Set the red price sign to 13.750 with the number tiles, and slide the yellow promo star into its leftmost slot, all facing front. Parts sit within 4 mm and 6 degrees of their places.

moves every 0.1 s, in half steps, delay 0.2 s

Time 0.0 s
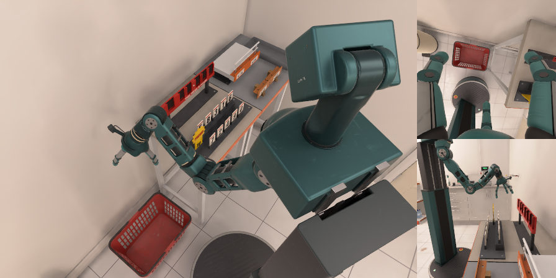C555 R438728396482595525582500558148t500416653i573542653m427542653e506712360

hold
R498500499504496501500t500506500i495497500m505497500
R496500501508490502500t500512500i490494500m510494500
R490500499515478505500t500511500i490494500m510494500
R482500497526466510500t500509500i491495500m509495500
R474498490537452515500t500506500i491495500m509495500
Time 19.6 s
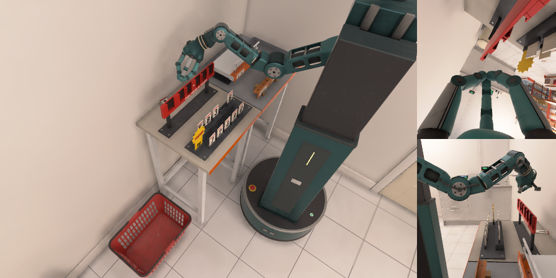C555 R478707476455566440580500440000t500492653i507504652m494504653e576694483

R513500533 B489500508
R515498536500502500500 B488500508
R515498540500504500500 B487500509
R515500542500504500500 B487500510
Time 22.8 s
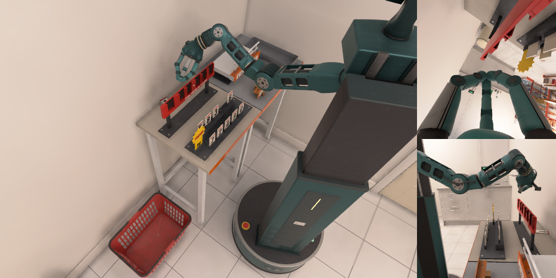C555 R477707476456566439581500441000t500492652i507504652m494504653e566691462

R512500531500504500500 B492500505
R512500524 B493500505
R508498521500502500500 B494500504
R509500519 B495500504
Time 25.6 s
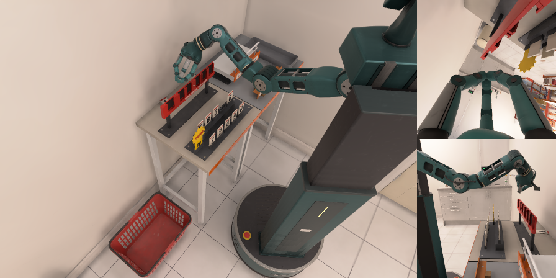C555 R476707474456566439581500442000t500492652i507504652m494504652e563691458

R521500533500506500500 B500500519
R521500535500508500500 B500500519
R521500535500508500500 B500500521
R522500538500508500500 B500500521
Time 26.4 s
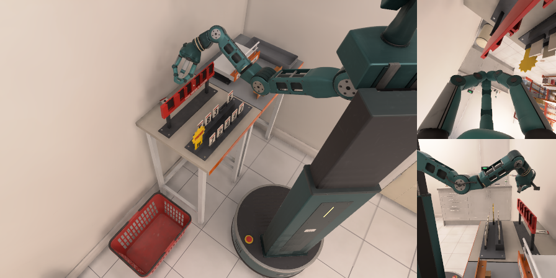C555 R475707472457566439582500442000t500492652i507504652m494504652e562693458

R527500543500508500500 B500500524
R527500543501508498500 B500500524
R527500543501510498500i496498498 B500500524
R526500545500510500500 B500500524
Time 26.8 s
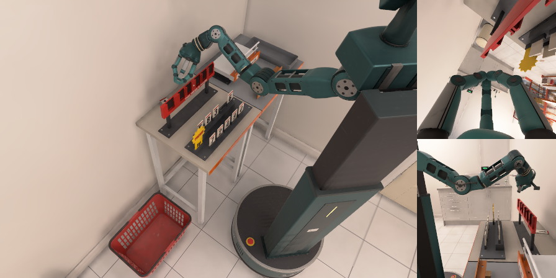C555 R475707472457566439582500443000t500492652i507504652m494504652e561693457

R528500546500510500500 B500500524
R530500546500510500500 B500500525
R530500548500510500500 B500500525
R528500548500508500500 B500500525
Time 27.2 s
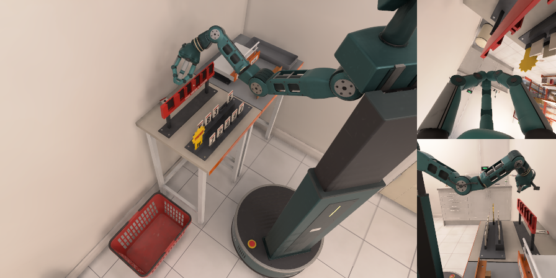C555 R475707471457567439582500443000t500492652i507504652m494504652e560694457

R528498548500508500500 B500500525
R530500548500510500500 B500500526
R530500548500510500500 B500500526
R530500546500510500500 B500500525
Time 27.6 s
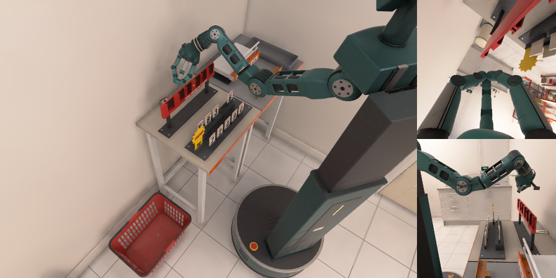C555 R475707471458566438583500444000t500492652i507504652m494504652e559695457

R530500548500510500500 B500500525
R529500550500510500500 B500500525
R530500548500510500500 B500500525
R530500548500510500500 B500500524
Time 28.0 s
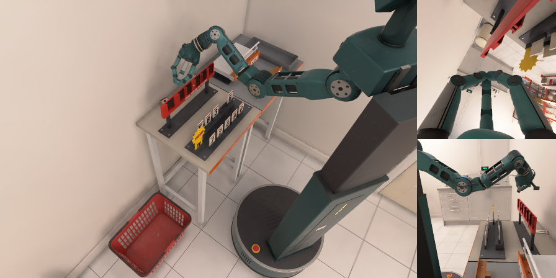C555 R475707471458566438582500443000t500492652i507504652m494504652e558696456

R530500548500510500500 B499500524
R530500548500510500500 B499500524
R528500546500510500500 B500500524
R526500545500510500500 B501500523
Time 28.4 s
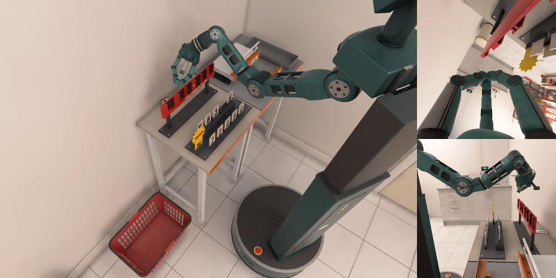C555 R475707471457566438582500443000t500492652i507504652m494504652e558696456

R526500545501510498500 B500500523
R528500546501508498500 B500500522
R527500543500508500500 B500500522
R527498543500508500500 B500500521
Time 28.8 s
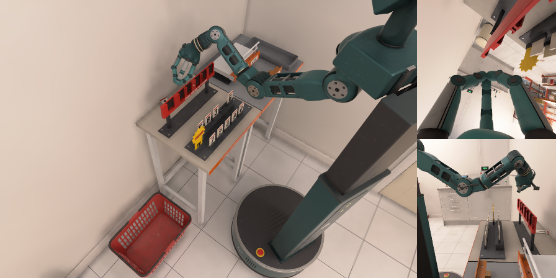C555 R475707471457566439582500443000t500492652i507504652m494504652e557697456

R525500543500508500500 B500500520
R525500543500510500500 B500500520
R524500538500508500500 B500500520
R523500536500508500500 B500500519
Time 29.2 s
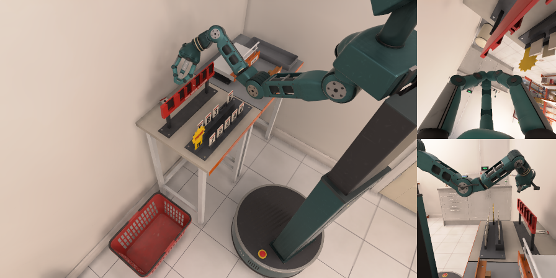C555 R475707472458566438582500443000t500492652i507504652m494504652e557697456

R523500536500508500500 B500500518
R522500538500508500500 B500500517
R521500535500506500500 B500500516
R519500533500506500500 B500500515
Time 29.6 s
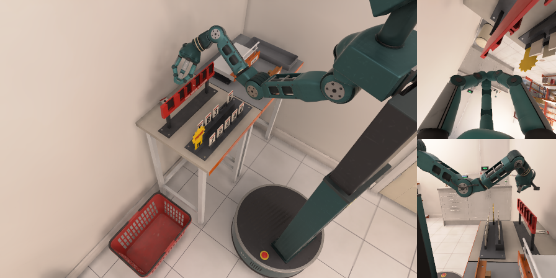C555 R475707472457566439582500442000t500492652i507504652m494504652e557697455

R519500533502506501500 B500500515
R518500530502506501500 B500500514
R517500526500506500500 B500500513
R517500526500506500500 B500500512
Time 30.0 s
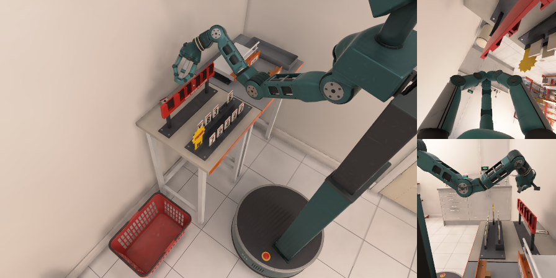C555 R476707473457566439582500442000t500492652i507504652m494504652e557697456

R515500525500506500500 B500500511
R514500525 B500500510
R514500523500504500500i496497498 B500500509
R513498520500504500500 B500500508
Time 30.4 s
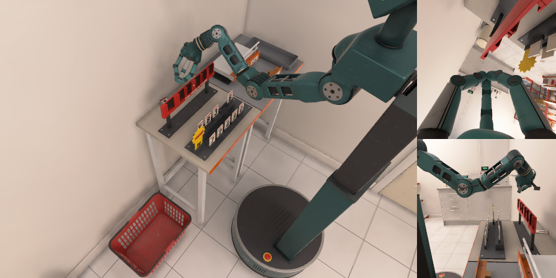C555 R476707473456566439581500442000t500492652i507504652m494504652e557698455

R511500518500504500500 B500500507
R508500515500504500500 B500500507
R509500513 B500500506
R507500512500502500500 B500500504
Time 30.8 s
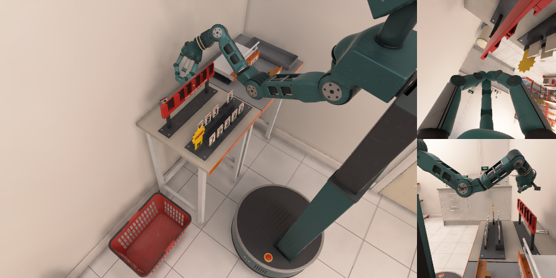C555 R477707475456566439581500441000t500492652i507504652m494504652e557697456

R507500511500502500500 B500500503
R505500510500502500500
R504500507500502500500
R507500511500502500500 B500500501
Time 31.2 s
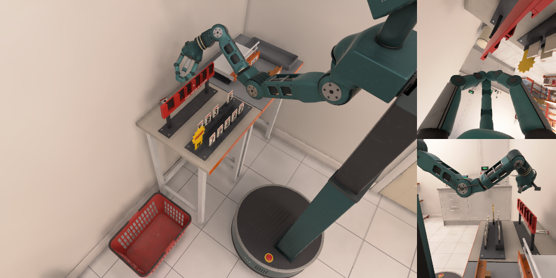C555 R477707475456566440581500441000t500492652i507504652m494504652e557697456

R510500509500502500500 B501500502
R510500503500502500500 B503500503
R511500499 B504500504
R511502499501502498500 B506500506
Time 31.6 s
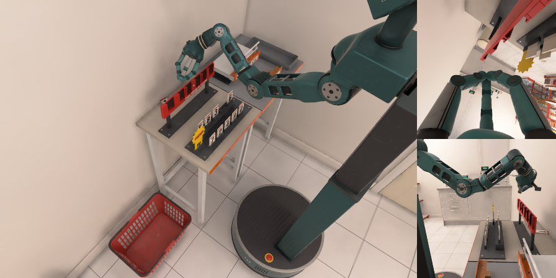C555 R478707477455566440580500440000t500492652i507504652m494504652e558698457

R515500500 B507500508
R517500499500502500500 B508500509
R521500500 B509500510
R525500501500504500500 B511500512
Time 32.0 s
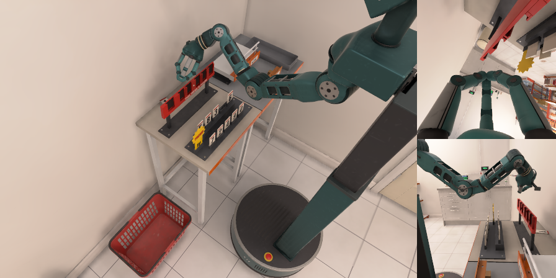C555 R478707476456567440580500440000t500492652i507504652m494504652e557699457

R528500504 B512500513
R530500505498504499500 B512500514
R532500505498504499500 B513500515
R536500506500506500500 B514500516
